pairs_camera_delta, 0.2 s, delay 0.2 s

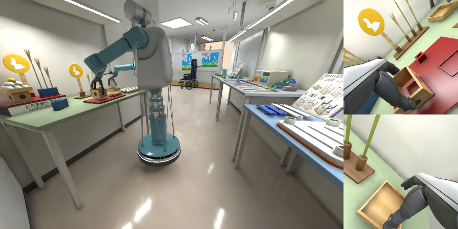R -759 -381 1595, 1 93 36, -94 -11 33, 96, tips 15 -12 123, 21 106 124, 4 106 125. L -651 -218 1110, 2 93 36, 94 11 -33, 80, tips 16 0 125, 21 -95 126, 4 -95 126. Base. Camera 1036, -1 -93 -37

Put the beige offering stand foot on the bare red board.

R: position x=+0 y=+0 z=+0 | L: position x=+4 y=+6 z=+15 rotation rx=+0.1 ry=+0.1 rz=+0.0 grip=-15 thumb thumb_x=+1 thumb_y=-19 thumb_z=+1 index index_x=-1 index_y=+12 index_z=+1 middle middle_x=+0 middle_y=+6 middle_z=+0 | base forward=+0 left=+0 turn_left=+0.0
